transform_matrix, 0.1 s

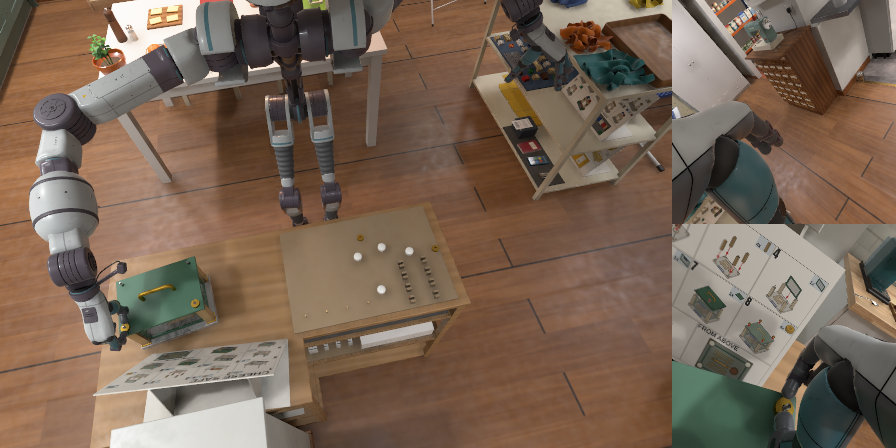R 797 -541 153, -11 1 -99, 99 -2 -11, 9, tips 24 34 133, 27 72 136, 9 56 79. L 267 739 409, 0 1 -100, -38 -92 -1, 119, tips 22 14 152, 30 -130 154, 6 -130 154. Base. Camera 1173 57 1210, -52 3 -86, 12 99 -4
right matrix: 0.020 0.994 -0.109 0.797 1.000 -0.019 0.006 -0.541 0.004 -0.109 -0.994 0.153; gripper: 0.009; thumb: 0.024 0.034 0.133; index: 0.027 0.072 0.136; middle: 0.009 0.056 0.079
left matrix: 0.925 -0.380 -0.004 0.267 -0.380 -0.925 0.011 0.739 -0.007 -0.009 -1.000 0.409; gripper: 0.119; thumb: 0.022 0.014 0.152; index: 0.030 -0.130 0.154; middle: 0.006 -0.130 0.154
base: 0.000 0.000 0.000

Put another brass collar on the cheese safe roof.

right matrix: 0.020 0.994 -0.108 0.796 1.000 -0.019 0.006 -0.537 0.004 -0.108 -0.994 0.178; gripper: 0.012; thumb: 0.024 0.032 0.133; index: 0.027 0.074 0.136
left matrix: 0.925 -0.380 -0.003 0.267 -0.380 -0.925 0.011 0.739 -0.007 -0.009 -1.000 0.409
